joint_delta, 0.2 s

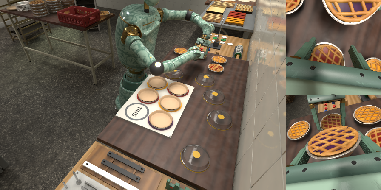R joints 78 30 -70 95 -90 55 -56, 528 41 98, 1 87 -49, 100 -1 1, 107. L joints 96 48 -90 96 -88 76 -65, 523 146 54, -7 -57 -82, -99 -7 13, 84. Torso joints 245. Base. Camera 699 -1275 790, -33 68 -66, 90 44 0

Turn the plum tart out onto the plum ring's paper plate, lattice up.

R406519615491639483348496 L477492530442587542517500 B500500500
